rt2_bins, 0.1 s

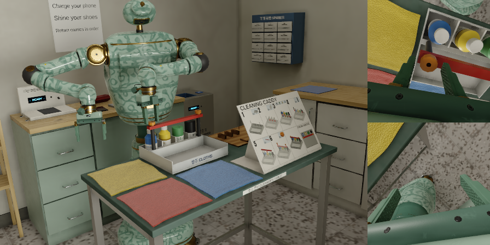R 273 -333 114, 16 -4 -99, -29 -96 0, 110. L 424 -80 200, 1 1 -100, -33 94 1, 48. Base. Camera 1879 -486 610, -90 35 -27, 37 93 -5

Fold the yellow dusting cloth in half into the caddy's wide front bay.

0 128 128 128 128 128 128 0 128 128 134 128 128 128 145 128 128 128
